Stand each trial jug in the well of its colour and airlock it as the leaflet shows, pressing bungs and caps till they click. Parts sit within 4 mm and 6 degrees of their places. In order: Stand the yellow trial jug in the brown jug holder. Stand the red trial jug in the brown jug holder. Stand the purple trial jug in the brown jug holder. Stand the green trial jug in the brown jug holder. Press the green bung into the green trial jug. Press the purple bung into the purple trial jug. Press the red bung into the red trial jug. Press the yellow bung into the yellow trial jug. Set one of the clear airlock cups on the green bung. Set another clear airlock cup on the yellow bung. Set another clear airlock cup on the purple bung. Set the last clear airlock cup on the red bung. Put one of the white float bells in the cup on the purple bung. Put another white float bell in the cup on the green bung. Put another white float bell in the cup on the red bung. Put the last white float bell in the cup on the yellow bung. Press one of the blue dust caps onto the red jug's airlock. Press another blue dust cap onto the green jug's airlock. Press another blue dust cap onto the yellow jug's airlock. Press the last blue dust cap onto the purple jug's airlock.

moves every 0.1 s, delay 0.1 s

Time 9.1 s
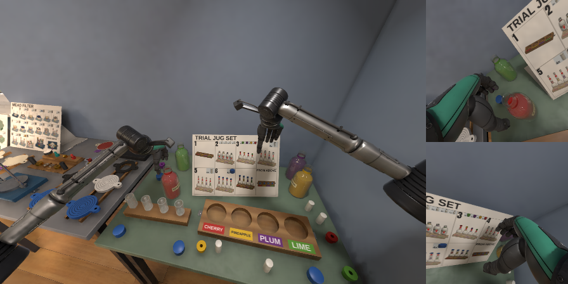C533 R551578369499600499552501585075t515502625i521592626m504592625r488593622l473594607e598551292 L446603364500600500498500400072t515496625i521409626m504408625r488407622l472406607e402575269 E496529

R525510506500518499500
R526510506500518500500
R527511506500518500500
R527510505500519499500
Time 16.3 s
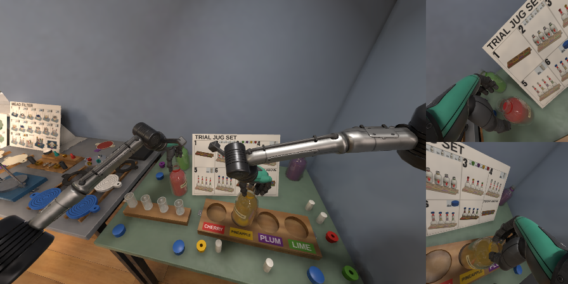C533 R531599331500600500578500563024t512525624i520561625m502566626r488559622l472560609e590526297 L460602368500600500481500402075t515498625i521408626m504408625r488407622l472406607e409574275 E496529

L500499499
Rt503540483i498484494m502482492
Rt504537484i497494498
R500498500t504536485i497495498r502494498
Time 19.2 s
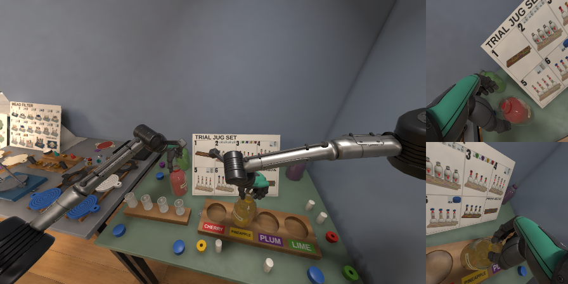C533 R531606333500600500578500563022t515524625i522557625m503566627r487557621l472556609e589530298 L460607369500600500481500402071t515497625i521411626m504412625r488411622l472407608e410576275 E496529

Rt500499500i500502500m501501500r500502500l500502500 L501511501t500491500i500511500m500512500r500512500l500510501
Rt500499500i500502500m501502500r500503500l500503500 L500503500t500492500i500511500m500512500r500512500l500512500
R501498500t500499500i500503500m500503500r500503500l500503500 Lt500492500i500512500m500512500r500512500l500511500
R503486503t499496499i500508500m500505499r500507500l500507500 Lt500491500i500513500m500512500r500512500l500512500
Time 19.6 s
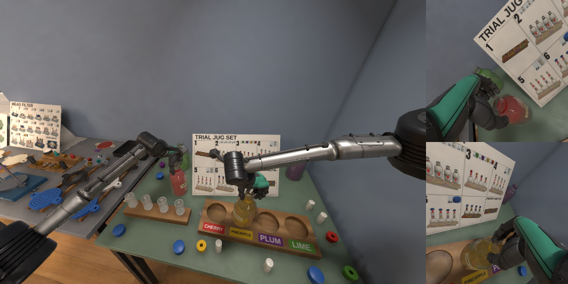C533 R532607333500600500578500563027t516522625i522560625m504568627r487559621l472559609e589530298 L460610369500600500481500402048t515487625i521424626m504426625r488425622l472421609e410577274 E496529

R507474508t499492499i500517500m500508499r500513500l499515500 Lt500491500i500513500m500512500r500512500l500512500
R515471520t499488499i499520500m500512499r501518500l499516501 Lt500489500i500507500m500502500r500505500l500511500
R524474533t500484499i499518500m500514499r501521500l499522500 Lt500487499i500501499m500499499r500505500l500505500
R530481540t500485500i499516500m500516499r501516501l501517499e515492489 L500498500t500491498i500507498m500505498r500506500l500506500
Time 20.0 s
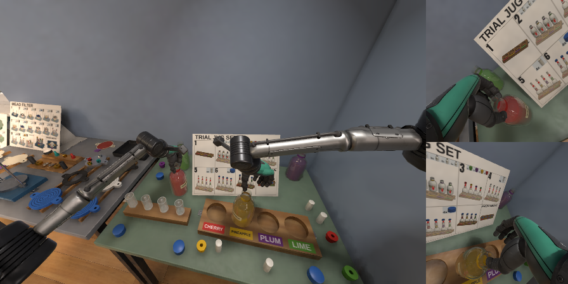C533 R536597339500600500578500563054t515511624i522579625m504579626r487576622l471576610e593527296 L460610369500600500481500402028t515477625i521434626m504433626r488437622l472436609e410577274 E496529

R534487541t500493500r500513500l502511498e511493491 L500494500t502478492i499518494m500513496
R536490540l502505499 L500488500t504465485i499526491m501517494
R537490539501500500500t500501500l501503499 L501480499t504460482i499525490
R540489537l500503499 L502469496t504459481m501515493
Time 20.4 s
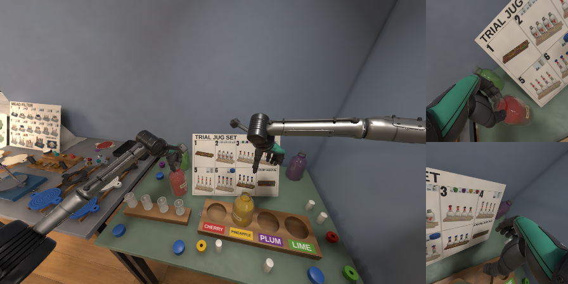C533 R550591356500600499578501563077t515501624i521592625m504592625r487592622l473591608e598524292 L460608368500600499481500402025t515475624i523437626m504435626r488442622l472440609e410577274 E496529

R542489535 L503460493500501500500m500516493
R543490533 L505455489500502500500t505460482m500517493
R543492532l500501500e503500497 L507453486500503500500t506461482i494524489m500518492
R544499530e501501499 L511455480500504500500t506464483i494522490m501520491
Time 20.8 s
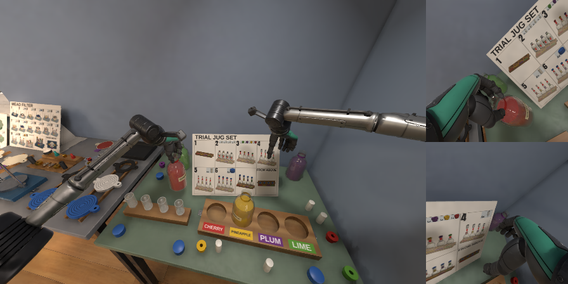C533 R568587372500600499578501563076t515501624i521592625m504593625r487592622l473594608e601526290 L461593365500600500479500402022t514473624i526439625m503432627r488443622l472440609e409573276 E496529

R545506528 L514456476500505500500t507465484i496522490r501505498
R547513525 L519461472500506500500
R548514524 L524467470499507500500t504465485i498522491m503518492r500503499
R549515521 L529477469499507500500t501464484r500499500
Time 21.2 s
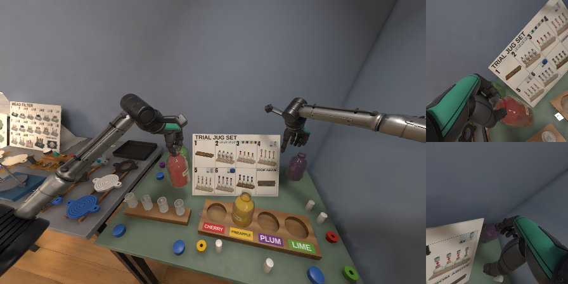C533 R587590384500600499578501563076t515501624i521592625m504593625r487592622l473593608e601528290 L468577355500600501472501404022t519473624i518437625m502435626r488446620l472440609e408569278 E496529

R549515520e495511505 L533486469499508500500t500463483i500523490r500497501
R549515518e492511507 L536497472500508500500t499464484r500500499
R547514516 L538506476500508500500i497521491r500503499
R535517511 L538516481499508500500
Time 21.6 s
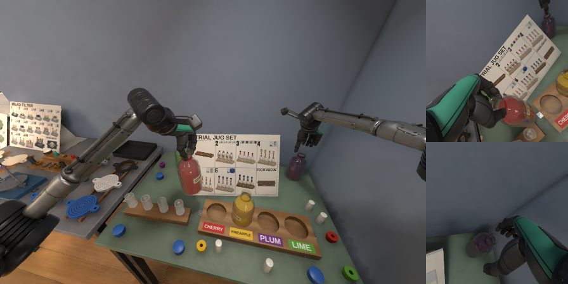C533 R610597394499600499578501563076t515501624i521592625m504593625r487592622l473593608e598535293 L484574342500600501460501408023t517474624i520438625m504434626r488445620l472440609e412570281 E496529

R521519507 L537524485499507500500
R509512503 L534528489500506500500t500465485i501521491r501500500e512512500
R502504501 L530530492500506500500r500499500e510511499
L523529494500504500500
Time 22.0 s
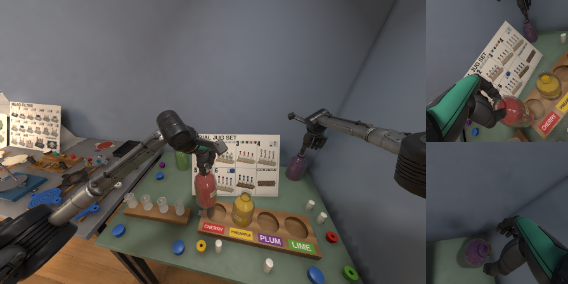C533 R616602396499600500578501563076t515501624i521592625m504593625r487592622l473593608e595539295 L499587337500600500451500413022t517474624i519439625m505434626r488445621l472440609e418575281 E496529

L517527496500503500500r500501499
L511521498
L507515499t499464485r501503499
L504509499
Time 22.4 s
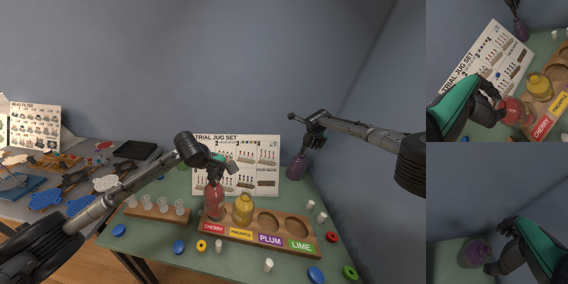C533 R616603396500600500578500563076t515501624i521592625m504593625r487592622l473593608e595539295 L504597337500600499449500414022t517474624i519439625m505434626r487445620l472440609e421579279 E496529

L501504499
L500500499
L500498499500501500500
hold
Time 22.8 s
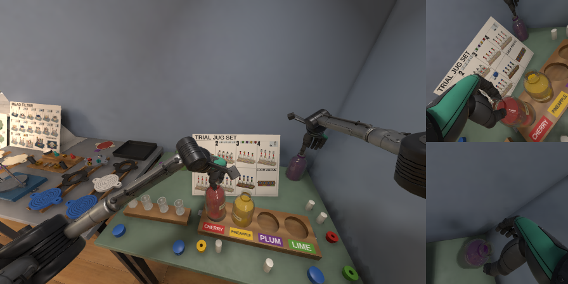C533 R616603396500600500578500563076t515501624i521592625m504593625r487592622l473593608e595539295 L505599337500600500449500414022t517474624i519439625m505434626r488445621l472440609e421580279 E496529

Lt498464485i501519492
hold
hold
R499499499 Lt499465485i498514494
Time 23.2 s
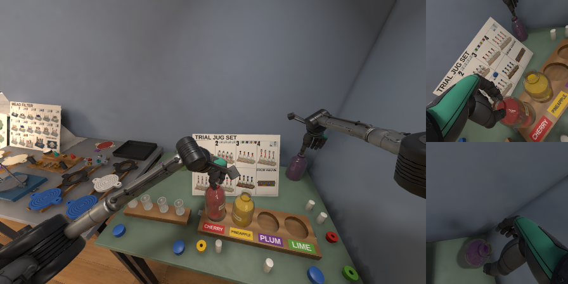C533 R616603396500600500578500563076t515501624i521592625m504593625r487592622l473593608e595539295 L505599337500600499448500414021t516474624i523442624m505434626r488444621l472440609e421579279 E496529

hold
hold
R500499499
hold
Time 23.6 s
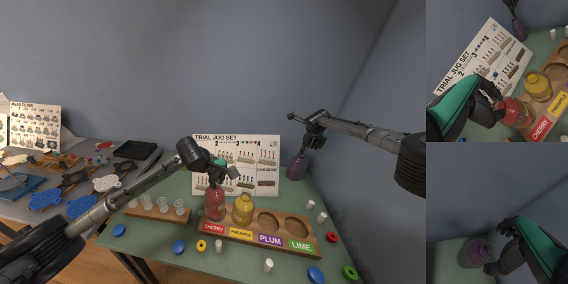C533 R616603396500600500578500563076t515501624i521592625m504593625r487592622l473593608e595539295 L505599337500600499448500414021t515474624i523442624m505434626r488444621l472440609e421579279 E496529

Lt500466486i498513495r501505498
hold
L501498500
L502499500
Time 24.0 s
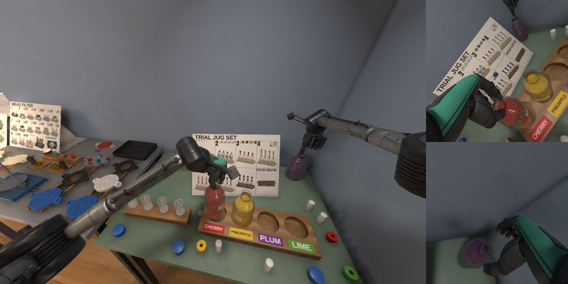C533 R616603396500600500578500563076t515501624i521592625m504593625r487592622l473593608e595539295 L505599337500600499448500414021t516474624i522442624m505434626r488444621l472440609e421579279 E496529

L503500499
L503500499
L503500500t500467487i498512495
L502500500
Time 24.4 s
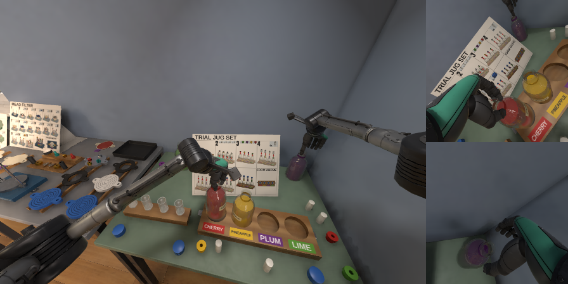C533 R616603396500600500578500563076t515501624i521592625m504593625r487592622l473593608e595539295 L506601337500600499448500414021t516474624i522442624m505434626r488444621l472440609e422580279 E496529

L501501499
L500502499
L499503499
L499503499
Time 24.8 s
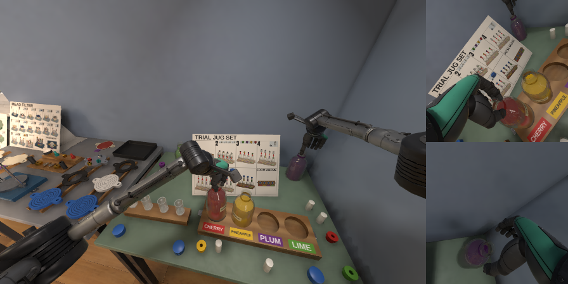C533 R616603396500600500578500563076t515501624i521592625m504593625r487592622l473593608e595539295 L506602337500600499448500414021t516474624i522442624m505434626r488444621l472440609e422580278 E496529

L500503499
L500502500
L500502500
L500503499
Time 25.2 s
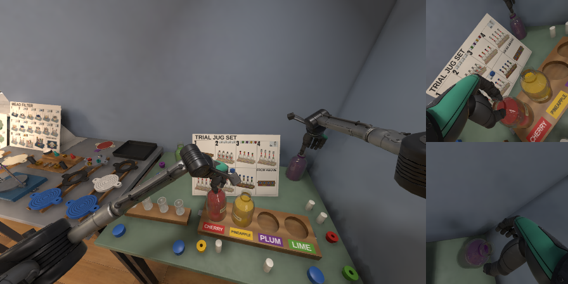C533 R616603396500600500578500563076t515501624i521592625m504593625r487592622l473593608e595539295 L506605337500600499448500414021t516474624i522442624m505434626r488444621l472440609e422581278 E496529

L500503499
L500503499
L500503499
L499504499m500518491r501506497
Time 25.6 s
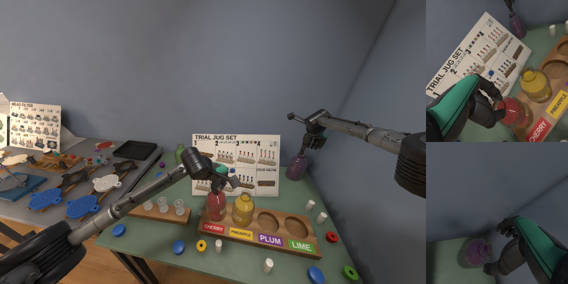C533 R616603396500600500578500563076t515501624i521592625m504593625r487592622l473593608e595539295 L507607337501600500448500414021t516474624i522442624m505434626r488444621l472440609e421582277 E496529

L499497500
hold
hold
hold
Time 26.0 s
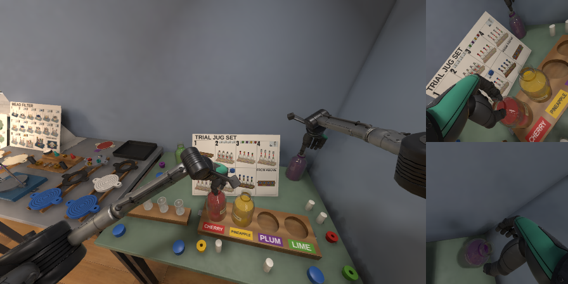C533 R616603396500600500578500563076t515501624i521592625m504593625r487592622l473593608e595539295 L506607337500600499448500414021t516474624i522442624m505434626r488445620l472440609e421582277 E496529

L500497499
hold
R498504500t500506500i500496500m500495500r500496500l500496501 L500500500t499479494i499507498m500511496r501504498
R494515502t500511500i500490500m500490500r500490500l500490501 Lt500496499i500501499m500502499r500501500
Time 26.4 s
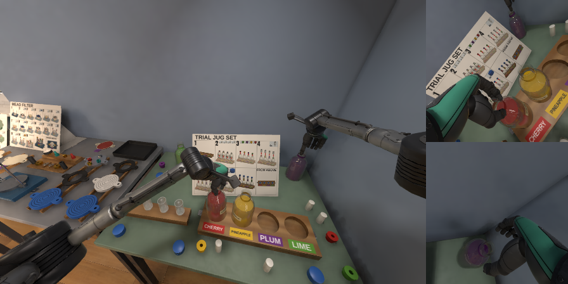C533 R616603396500600500578500563076t515501624i521592625m504593625r487592622l473593608e595539295 L506607337500600499448500414021t516474624i522442624m505434626r488445620l472440609e421582277 E496529

R491521504t500513500i500488500m500488500r500488500l500487501 Lt500501500i500499500m500499500r500499500l500499500
R494516503t500512500i500488500m500488500r500488500l499490500 L499500500t500501500i500499500m500499500r500498500l500498500
R498508501t500511500i500488500m500488500r500488500l499490500 Lt499501500i500498500m500498500r500497500l500497500
Rt500510500i500488500m500488500r500488500l500489500 Lt499501500i500497500m500497500r500497500l500497500
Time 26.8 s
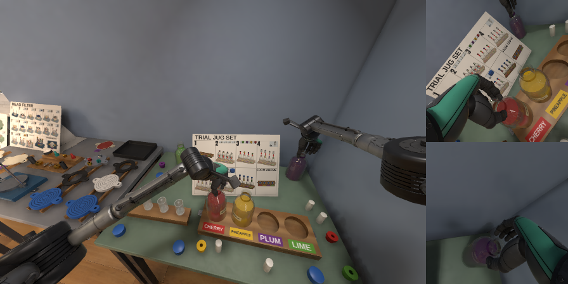C533 R613610397500600500578500563043t515518624i521575626m504576625r487576622l472576610e592543297 L506607337500600500448500414027t517478624i522440624m505433626r487443620l472438609e422582277 E496529

Rt500509500i500487500m500488500r500488500l500490500 L497497501501499500500t499504499i500490500m500493499r500489501l500491500
Rt500509500i500489500m500488500r500489500l500493500 L490487507501496500500t498509499i499484500m500489499r500481501l500485500
Rt500502499i500497499m500499499r500494500l500495500 L481479515500493500500t497514499i499481501m500486500l500482500
Rt502519494i499490496m500496497 L471475523500490500500t498518499i499481501m500484500r500483501l500482500
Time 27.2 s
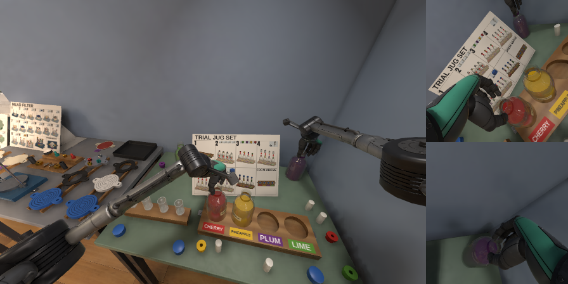C533 R613610397500600500578500563029t515522625i521566627m504566626r487563622l472566610e591543297 L504603339500600501452501412045t516485624i522427625m504423625r487428621l472426610e421582277 E496529

R499499500t504536487i499482493m500492496 L463476528500488500500t500513500i500485500m500486500r500483500l501485498
R500496500t504540483i499478492m501489496 L461476529500487500500t500505501i500491500m500492500r500486500l501492498
R500491500t502531489i499482494m501491497 L468481523500489500500l500496498
R499484499t503534486i498478492m501487495r500498500l500498500 L484489512501494500500r500497500
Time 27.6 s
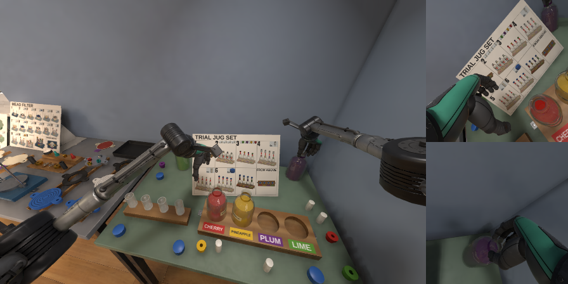C533 R613610396500600500578500563026t515527624i522566626m504568626r487562622l472564610e592542297 L487593351500600500469500405077t515500624i521408625m504408626r487408622l473410609e416576279 E496529

R497476498t504537483i498475490m501484494 L495496503
R496464497500501500500t505539482i499474490
R494457495500502500500
R490452494500502500500e508477494
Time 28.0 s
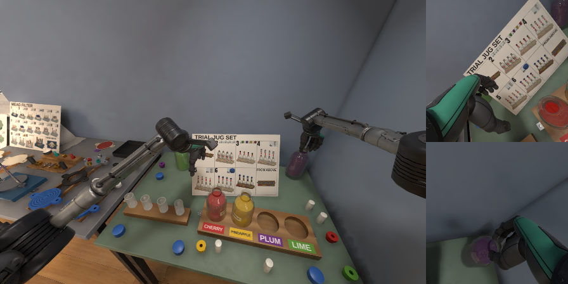C533 R611597396500600500579500562023t515528623i524563625m504569626r487560622l472562610e595536295 L486592352500600501471501404076t514499625i521408625m504407626r487407622l473410609e416575279 E496529

R487450493500503500500i496478491m501482493e506475493
R485446492500503500500e504476495
R484444490500504500500e503477495
R483443489500504500500e499475496
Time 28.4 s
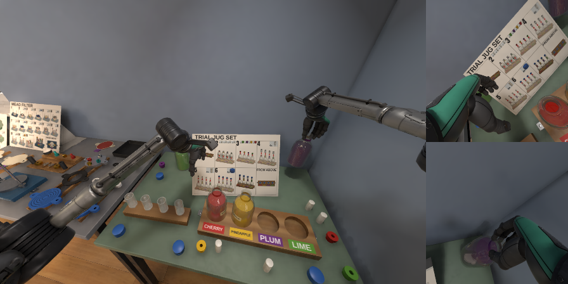C533 R607580393500600500581500559022t515528623i523563625m503569626r487560622l472562610e597529293 L486592352500600501471501404076t514499625i521408625m504407626r487407622l473410609e416575279 E496529

R481443488499504500500e495475497
R481445487499504500500e494478498
R480447487500505500500e493479498
R480451485500505500500m502481491e493480498
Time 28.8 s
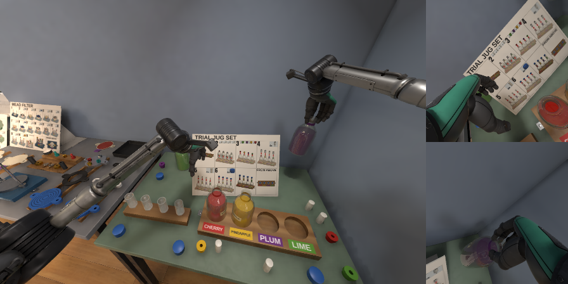C533 R600557388500600500585500553022t515529623i523563625m503569626r487560622l472562610e597519291 L486592352500600501471501404076t514499625i521408625m504407626r487407622l473410609e416575279 E496529

R478458483499506500500e492483498
R475467480499506501500e495485497
R473479478500507501500e499489496
R472492475500508500500e503494494
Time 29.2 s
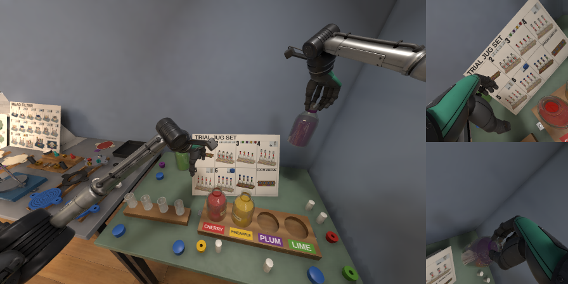C533 R589542380499600501590500545022t515529623i523562625m504569626r487560622l472562610e595511289 L486592352500600501471501404076t514499625i521408625m504407626r487407622l473410609e416575279 E496529

R472506472499509500500e505498495
R472517470499509500500e506502497
R471524468499509500500e507505497
R472531466499509501500e507507498
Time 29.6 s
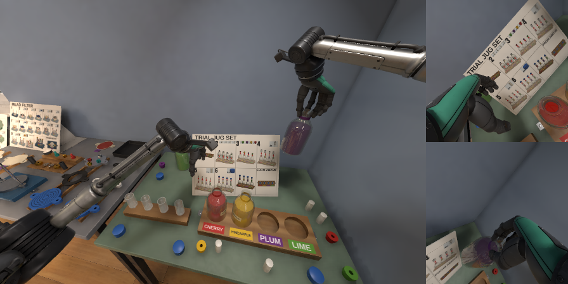C533 R579547369500600501594499534022t515529623i523562625m504569626r487560622l472562610e598511287 L486592352500600501471501404076t514499625i521408625m504407626r487407622l473410609e416575279 E496529

R474533466499509501500e505502497
R476535464499510501500e503501498
R477535463499510500500e501498498
R478535462499509500500e500500500
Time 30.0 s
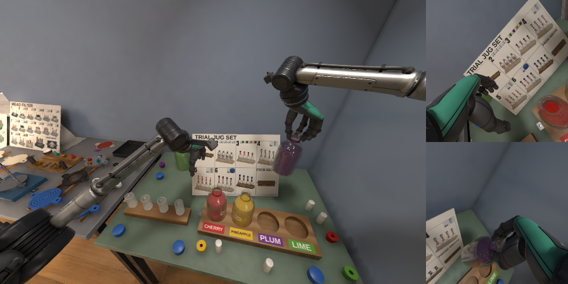C533 R567564353500600501598500519022t515529623i523562625m504569626r487560622l472562610e601513285 L486592352500600501471501404076t514499625i521408625m504407626r487407622l473410609e416575279 E496529

R480535462499509501500e500504502
R482537463498509501500e501508503
R484537465498508501500e500512505
R486536468499507500500e499513506
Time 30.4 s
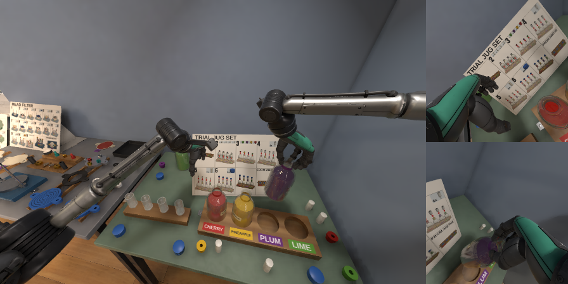C533 R561578340500600501600500508022t515529623i523562625m504569626r487560622l472562610e601515286 L486592352500600501471501404076t514499625i521408625m504407626r487407622l473410609e416575279 E496529

R488533472499506500500e498511506
R491530478499505500500t505537483m501480490e497509506
R494526483499504501500e499509504
R497519488e499509503
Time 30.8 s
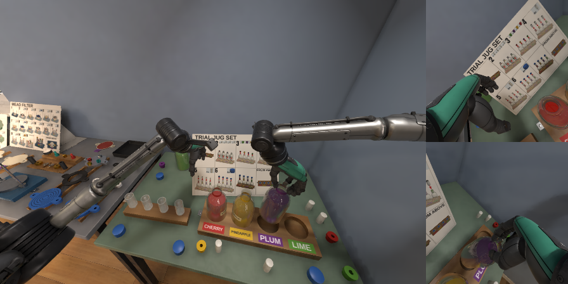C533 R556594328500600500600500499022t515528623i523562625m503569626r487560622l472562610e600521289 L486592352500600501471501404076t514499625i521408625m504407626r487407622l473410609e416575279 E496529

R498513493500501500500e498506503
R499507497e498501502
R499503498
hold
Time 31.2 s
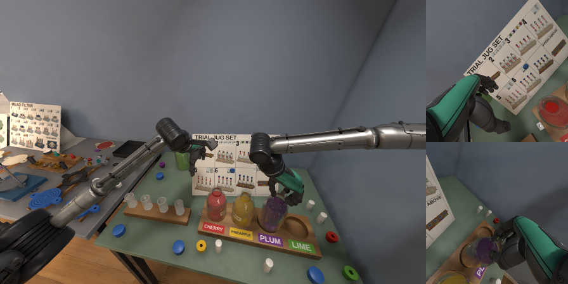C533 R556600327500600500600500498022t515528623i523562625m503568626r487560622l472562610e599523290 L486592352500600501471501404076t514499625i521408625m504407626r487407622l473410609e416575279 E496529

hold
hold
R500497500
hold
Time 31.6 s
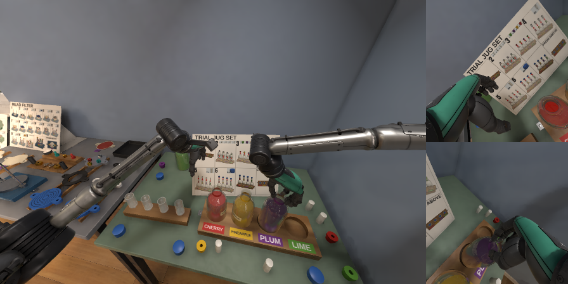C533 R556600326500600500600500498022t516528623i523562625m503568626r487560622l472562610e599523290 L486592352500600501471501404076t514499625i521408625m504407626r487407622l473410609e416575279 E496529

R500498500
hold
R501499500
hold
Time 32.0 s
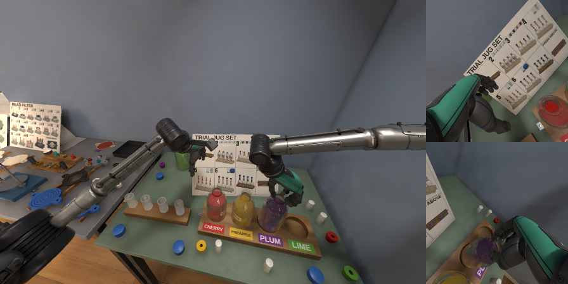C533 R556600327500600500600500498022t516528623i523562625m503568626r487560622l472562610e599523290 L486592352500600501471501404076t514499625i521408625m504407626r487407622l473410609e416575279 E496529

R500499499
R500500499m502479490
R500502499
R500503499
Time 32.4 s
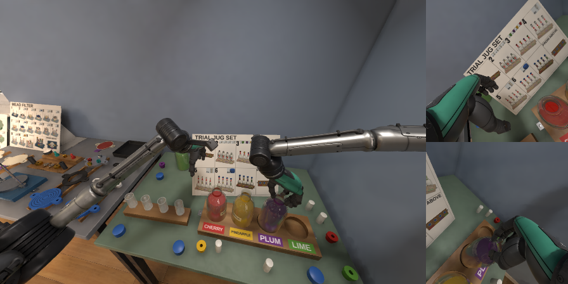C533 R556601327500600500600500498022t516528623i523562625m503568626r487560622l472562610e600523290 L486592352500600501471501404076t514499625i521408625m504407626r487407622l473410609e416575279 E496529

R499503499
R499504499
R500503500
R500503499
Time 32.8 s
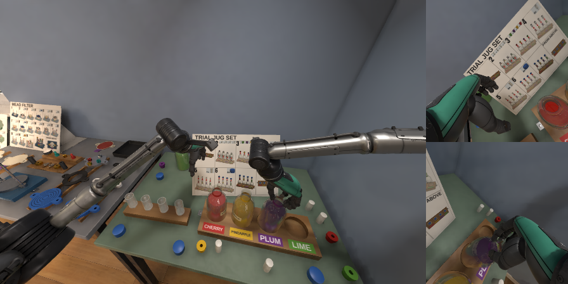C533 R556604327500600500600500498022t516528623i523562625m503568626r487560622l472562610e599524291 L486592352500600501471501404076t514499625i521408625m504407626r487407622l473410609e416575279 E496529

R500503499
R500503499
R500502500
R500503499
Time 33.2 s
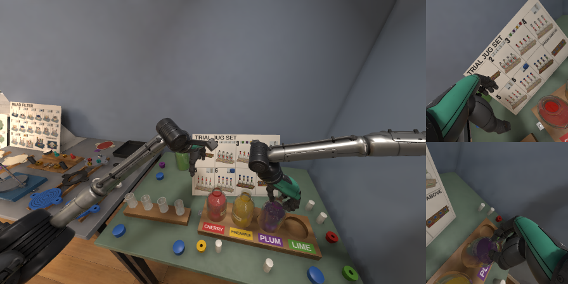C533 R556607327500600500600500498022t516528623i523562625m503568626r487560622l472562610e599526291 L486592352500600501471501404076t514499625i521408625m504407626r487407622l473410609e416575279 E496529

R499503499
R500497499
hold
hold
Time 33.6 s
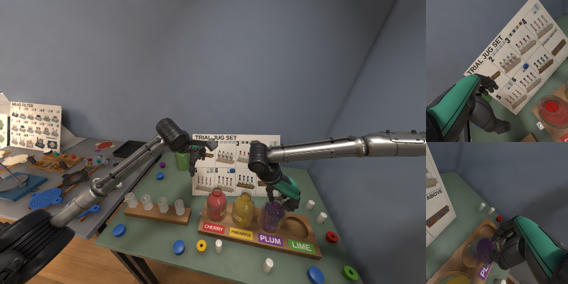C533 R556607327500600500600500498022t516528623i523562625m503568626r487560622l472562610e599526291 L486592352500600501471501404076t514499625i521408625m504407626r487407622l473410609e416575279 E496529

hold
Rt503536484i497479491
hold
R500500499t502530489i497482493m502484493 L498499499
Rt501512497i499493498m501493498 L483498498500496500500
R500501498t501500500i501500500m500501500 L465497497500493500500
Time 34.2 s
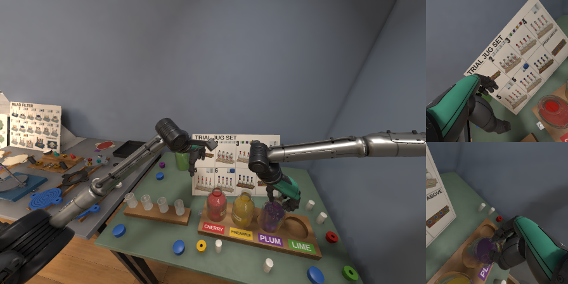C533 R556607327500600500600500498023t515527624i521562625m503568626r487560622l472562610e599526292 L485592352500600501471501404076t515499625i521408625m504407626r487407622l473410609e416575279 E496529

R499501498t501500500i501501500r500502500l500502500 L454496496500491500500
Rt500499500i501502500m500502500r500503500l500503500 L451495495500490500500
Ri500502500m500502500r500503500l500503500 L452495495500489500500
R500499499t500496500i500506500m500505500r500506500l500506500 L456496496500490500500
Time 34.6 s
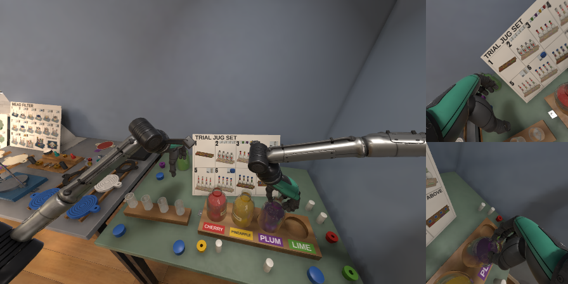C533 R556607327500600500600500498027t516525624i523564625m502570626r487562622l472564610e599526292 L466590351500600502485502401076t515499625i521408625m504407626r487407622l473410609e406575273 E496529

R497490500t499490500i500513500m501509500r500511500l500512500 L472497498499494500500
R491480501t499483499i498520499m501513499r500516500l500517500 L490498499
R480475503t499482500i498519500m501515500r500520500l500520499
R468475505t500485500i498515500m501515500r500516500l501517498e475487513
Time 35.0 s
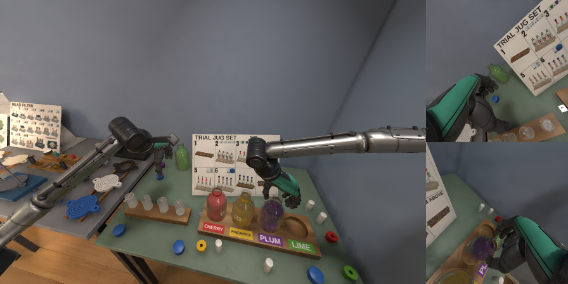C533 R552600327500600500600500498061t515509624i522585625m503585625r487580622l472584610e596524293 L456590350500600501492501400076t515499625i521408625m504407626r487407622l473410609e399574268 E496529

R460478507t500492501m501508500r500513499e464481516
R456482507t500497500i500503500l500504499e458477515
R457484506r500503500e456478512 L499500500
R462486506e461482508
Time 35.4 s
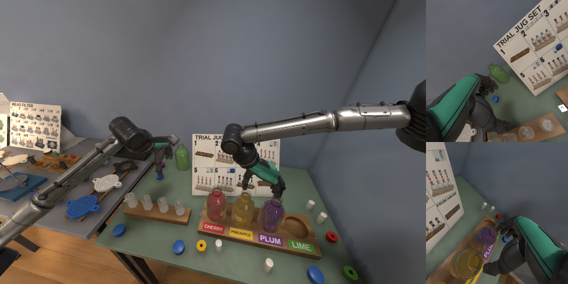C533 R536593330500600500600500498077t515501624i521593625m504593626r487593621l472593608e585517298 L456590350500600501492501400076t515499625i521408625m504407626r487407622l473410609e400574268 E496529

R477491503e476490504
R492496501e491496501
hold
R501500500
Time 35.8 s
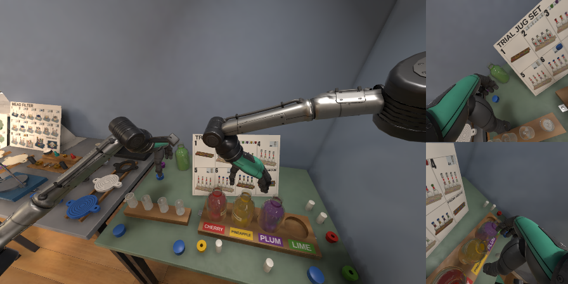C533 R528590331500600500600500498077t515501624i521593625m504593625r487593622l472594607e574512300 L456590350500600501492501400076t515499625i521408625m504407626r487407622l473410609e400574268 E496529

hold
hold
hold
L499500500
